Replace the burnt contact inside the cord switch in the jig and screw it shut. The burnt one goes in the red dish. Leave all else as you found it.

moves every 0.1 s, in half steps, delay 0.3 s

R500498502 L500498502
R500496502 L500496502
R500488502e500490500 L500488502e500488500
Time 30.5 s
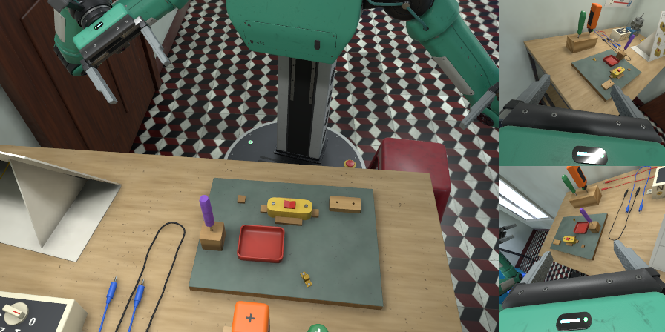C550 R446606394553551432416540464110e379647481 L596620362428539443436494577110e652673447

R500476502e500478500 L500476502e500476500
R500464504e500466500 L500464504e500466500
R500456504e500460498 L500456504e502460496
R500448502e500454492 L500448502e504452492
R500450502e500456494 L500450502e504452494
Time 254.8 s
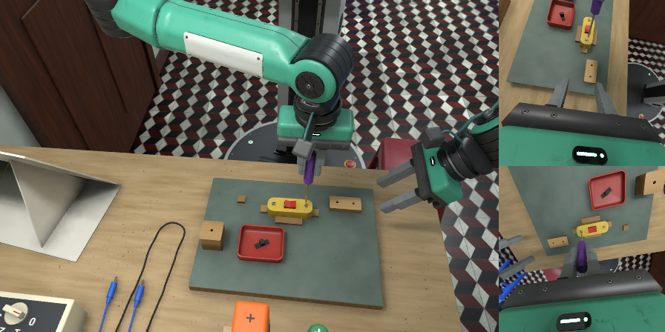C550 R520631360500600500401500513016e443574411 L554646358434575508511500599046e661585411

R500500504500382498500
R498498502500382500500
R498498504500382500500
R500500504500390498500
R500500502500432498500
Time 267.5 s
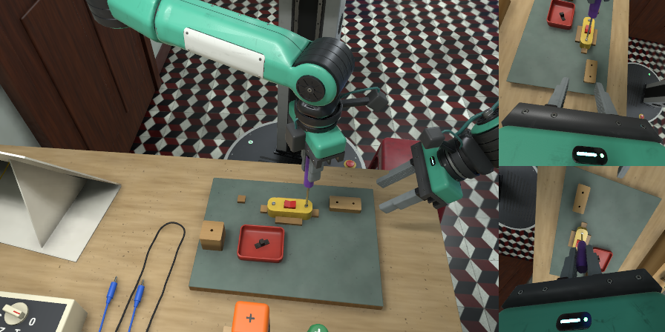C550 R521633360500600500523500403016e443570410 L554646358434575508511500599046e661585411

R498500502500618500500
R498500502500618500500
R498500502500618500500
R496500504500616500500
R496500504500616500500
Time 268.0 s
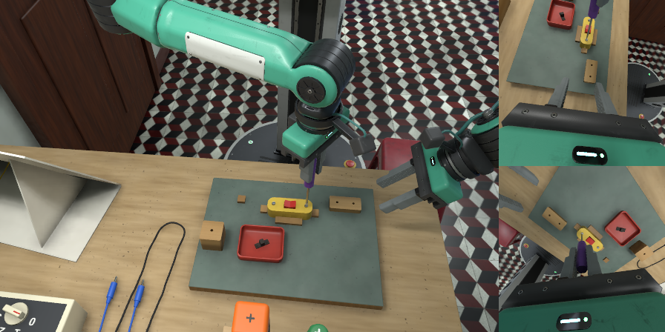C550 R521633360500600500430500428016e443572410 L554646358434575508511500599046e661585411

R498500504500618500500e506524504
R498500504502618500500
R498500504502618500500
R498500506502618500500
R498500506500618500500
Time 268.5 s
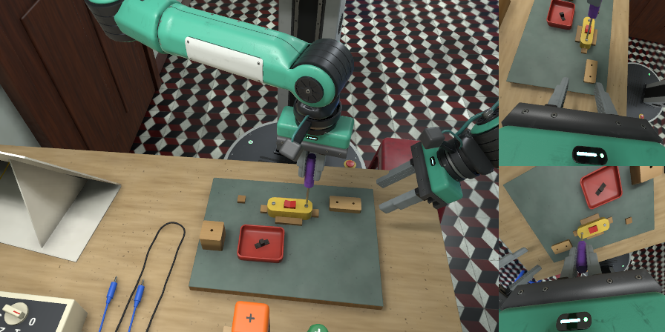C550 R521633360500600500409500542016e443577411 L554646358434575508511500599046e661585411

R500498506500604500500
R500492504502532498500
R500486502502458498500
R498488502502440500500
R498494504500452500500
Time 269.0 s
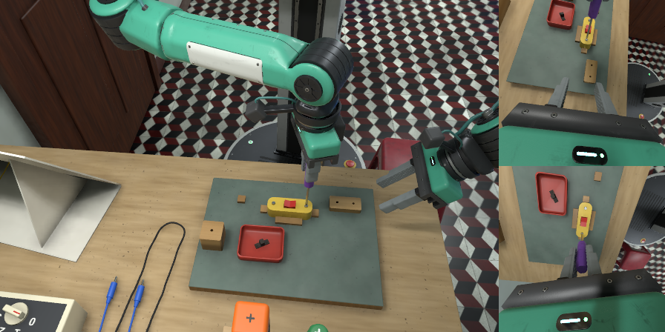C550 R520633360500600499482501598016e444582413 L554646358434575508511500599046e661585411

R498498504500460500500
R498498502500462500500
R500498502498462500500
R500498502498456500500
R498498504500428500500
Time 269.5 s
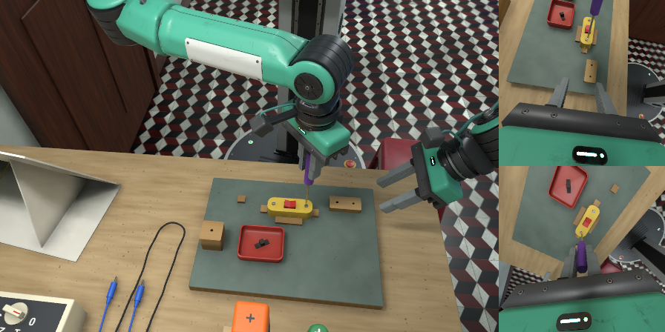C550 R520632360500600501442499581016e443579412 L554646358434575508511500599046e661585411

R498496504500398498500
R498496504500384498500
R498498502500382500500
R500498504500382500500
R500498504500382498500
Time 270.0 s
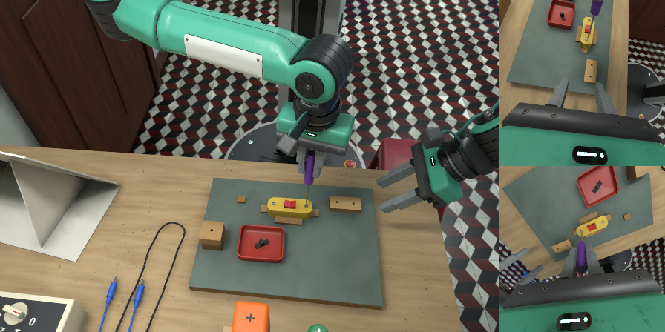C550 R520632360500600500403500525016e443576411 L554646358434575508511500599046e661585411

R498498502500384498500
R498500504500384500500
R500500504500382500500
R500498504500382498500
R498498504500382498500
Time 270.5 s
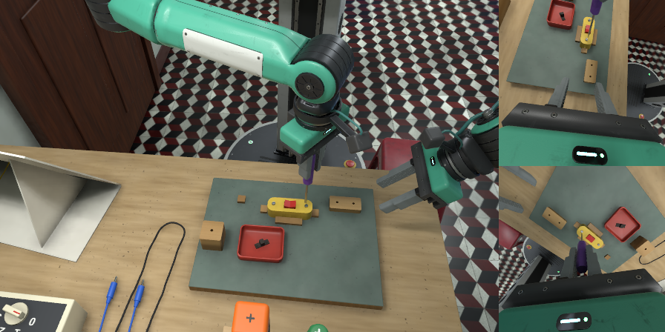C550 R520632360500600500435500424016e442571410 L554646358434575508511500599046e661585411

R498500504500390498500
R500498502500432500500
R500498502500476500500
hold
hold
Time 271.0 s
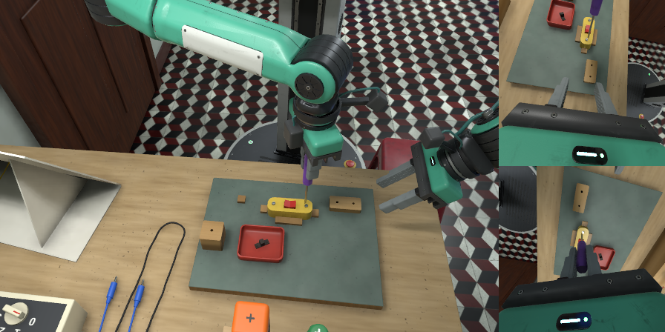C550 R521632361500600500533500406016e442568410 L554646358434575508511500599046e661585411

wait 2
R498500502
R500502502498502500500
R502502500
R502500500
R502500500
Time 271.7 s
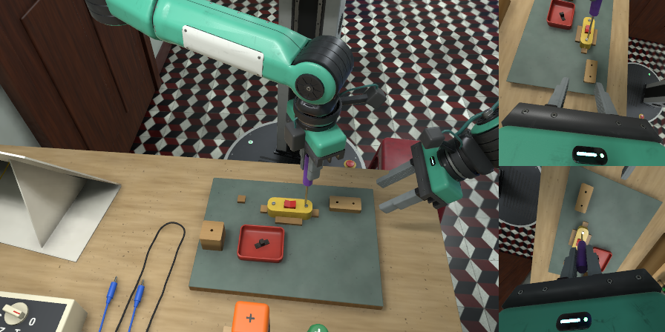C550 R521632361500600500537500407016e442568410 L554646358434575508511500599046e661585411

R502500500500504500500
R498500502500518500500e506512500
R496498504500538500500
R498500504498568500500
R498500502500592500500
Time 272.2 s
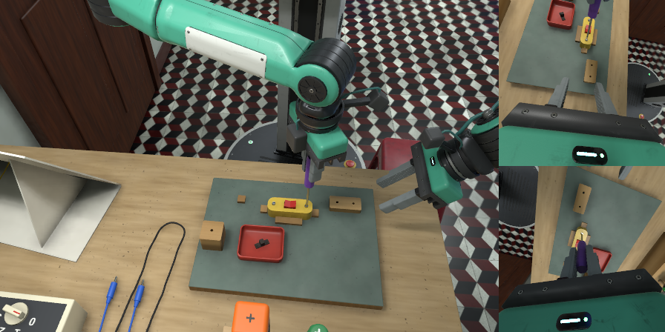C550 R521633360500600500533500406016e443568410 L554646358434575508511500599046e661585411

R500500502500604500500
R500500502500602500500
R498500502500576500500
R498498504500476500500
hold
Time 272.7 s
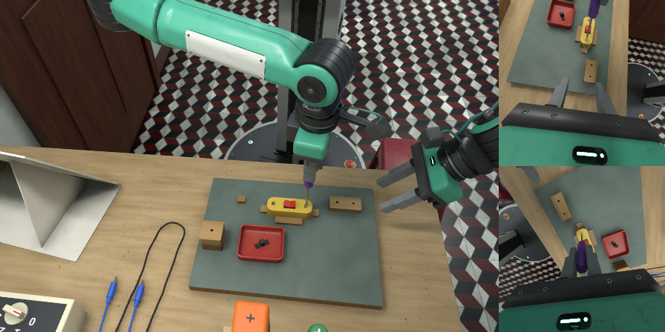C550 R521633360499600500460499409016e443571410 L554646358434575508511500599046e661585411

hold
R500498502
hold
R500496502
R498492502
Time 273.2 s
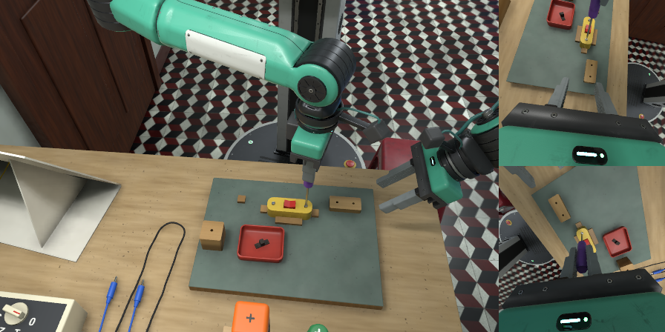C550 R521633360499600499461499408016e443571410 L554646358434574508511500599046e661585411

R498484502
R498470504
R490464500
R462472490500502500500
R432486481500504500500
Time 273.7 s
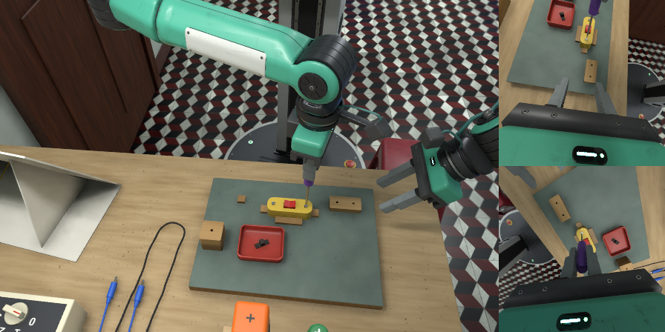C550 R521631360499600500461499408016e443570410 L554646358434575508511500599046e661585411

R408494473500506498500
R398496469500506498500
R394498467500506500500
R396498467500508500500
R400498469500508500500
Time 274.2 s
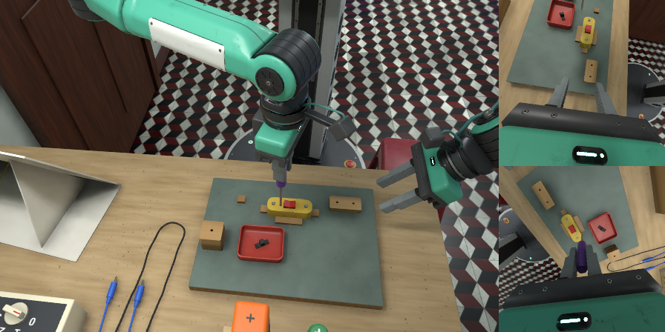C550 R508626356500600499459499409016e434567412 L554646358434574508511500599046e661585411

R412500473500506500500
R436506481
R460510490
hold
R496500502
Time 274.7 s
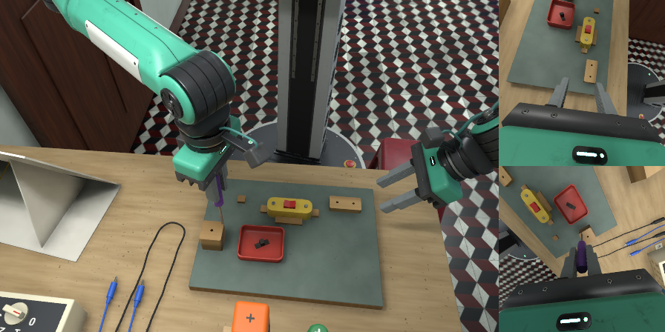C550 R481626346500600500453500412016e421566417 L554646358434575508511500599046e661584411

hold
R498498504500502500500
hold
hold
R500502504
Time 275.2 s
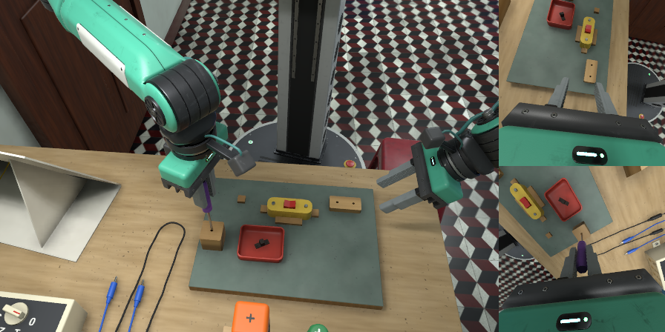C550 R476628345500600500453500412016e419567418 L554646358434574508511500599046e661584411

R502508506
R502508506
R500506504
R496502504
R494502504
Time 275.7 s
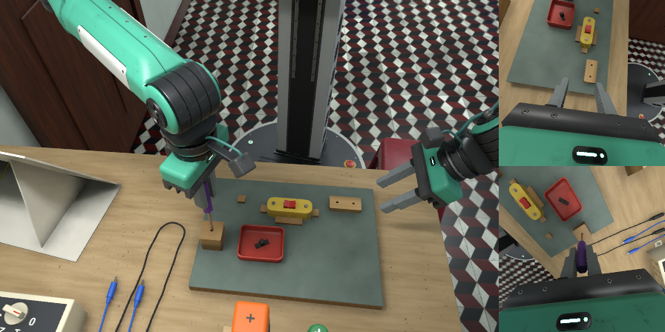C550 R476629345500600500452500412016e419567418 L554646358434575508511500599046e661584411

R492502504
hold
R498502502
R502500502
R502500502
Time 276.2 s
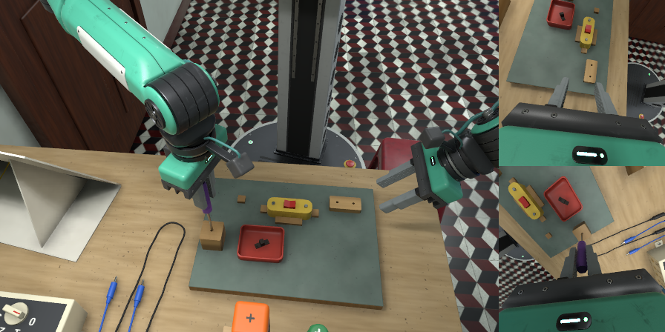C550 R476630345500600500452500412016e419568419 L554646358434574508511500599046e661585411

R500502504
hold
hold
R498498502
hold
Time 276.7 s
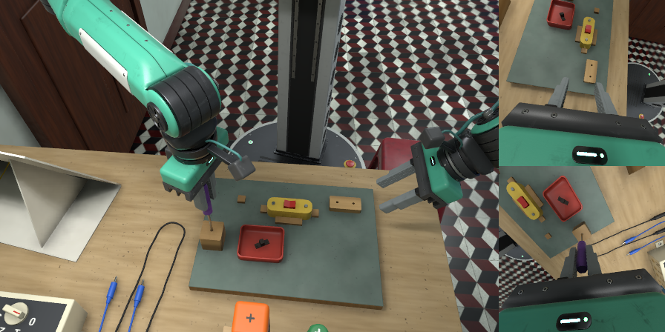C550 R476631345500600500452500412016e419568419 L554646358434574508511500599046e661584411

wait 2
R498514504
R498532504
R500540502
R500536502500500500524
R500520502
hold
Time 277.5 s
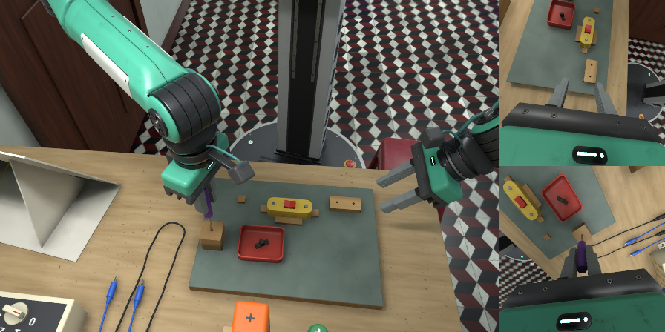C550 R476635345500600500452500412016e419570419 L554646358434575508511500599046e661584411

R498498504
R498498504
hold
hold
hold
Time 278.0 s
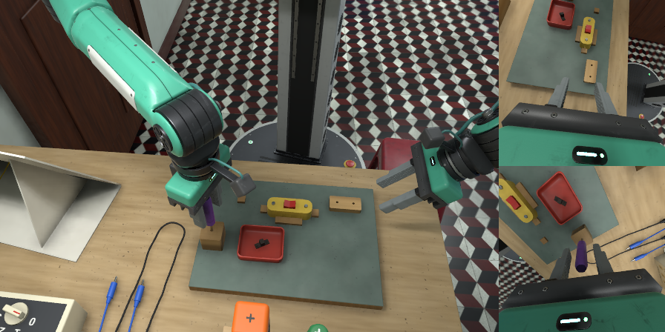C550 R476640345500600500452500412040e420573419 L554646358434574508511500599046e661584411

R500476502500500500503
R500452502500500500509
R498424504
R496408514500500500508
R496416544
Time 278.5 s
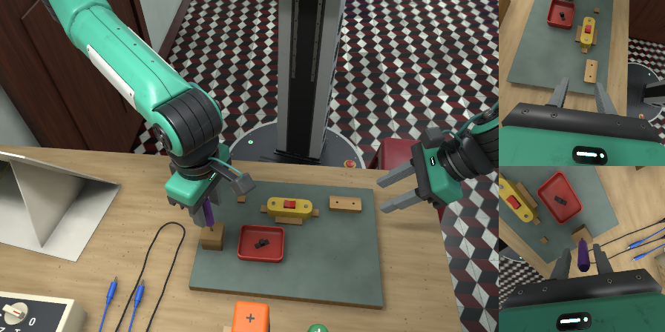C550 R476638345500600500452500412043e420572419 L554646358434575508511500599046e661585411

R493436570500500500503
R493458570
R496476554
R498490530
hold
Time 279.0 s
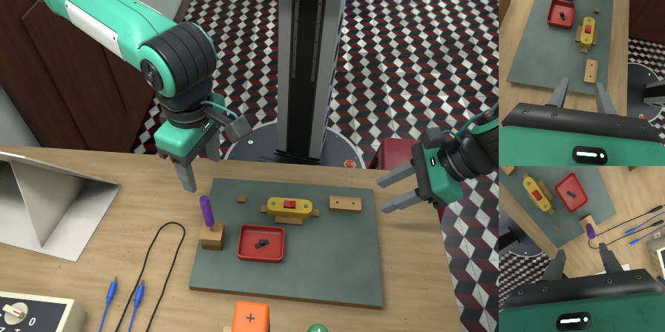C550 R476620351500600500452500412060e412562422 L554646358434574508511500599046e661584411

R498498502
hold
hold
hold
hold
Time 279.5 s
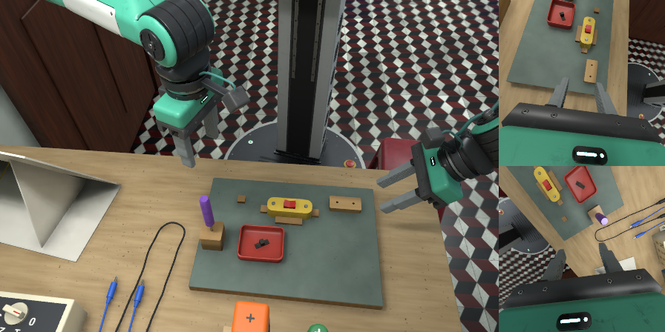C550 R475615360500600500452500412060e408561424 L554646357434574508511500599046e661585411

R498498502
hold
R498498504
hold
hold
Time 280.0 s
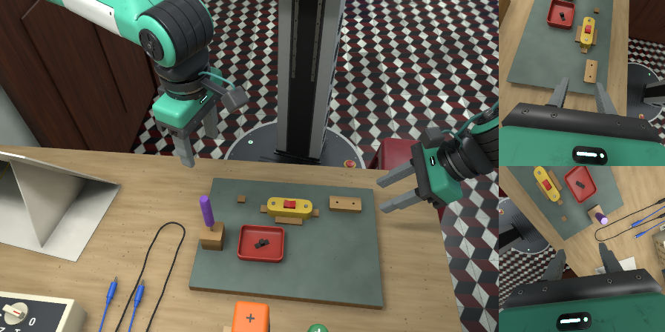C550 R475615360500600500452500412060e408561425 L554646358434575508511500599046e661585411

hold
hold
hold
hold
hold
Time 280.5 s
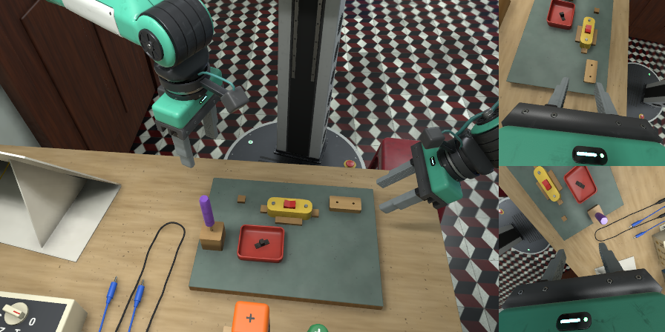C550 R475615360500600500452500412060e408561425 L554646358434575508511500599046e661585411

done
